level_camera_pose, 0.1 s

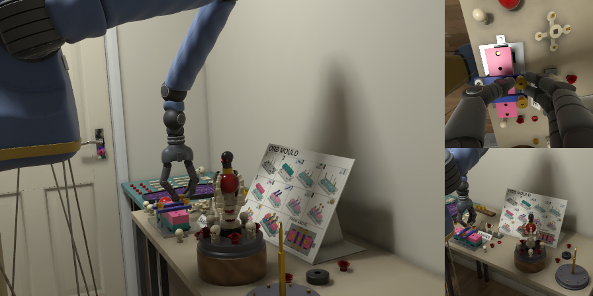R -167 401 1608, 1 100 0, 97 -1 26, 16, tips 0 -19 176, 15 19 178, -15 20 178. Base. Camera 505, -1 15 99, 100 5 0
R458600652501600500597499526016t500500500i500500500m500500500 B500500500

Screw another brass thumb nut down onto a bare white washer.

R458600652502600500599498485001t500508497i500495498m500494498
